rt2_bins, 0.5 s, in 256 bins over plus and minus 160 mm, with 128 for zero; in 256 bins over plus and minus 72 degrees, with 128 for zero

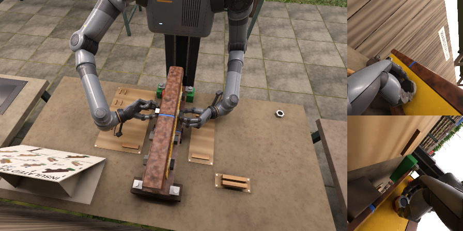R 432 -59 113, 0 100 1, -98 0 -18, 30, tips 16 23 123, 26 69 124, 6 69 124, -14 43 56. L 432 65 116, 0 -100 0, -97 0 -26, 31, tips 15 -23 123, 26 -71 125, 6 -69 124, -13 -42 57. Base. Camera 840 87 795, -51 -8 -86, -15 99 0

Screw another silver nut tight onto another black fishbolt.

0 128 126 127 128 97 128 149 126 115 129 129 138 129 128 137 129 128 128 129 129 130 128 129 158 129 149 127 140 130 129 118 129 128 118 130 128 128 129 128 128 128
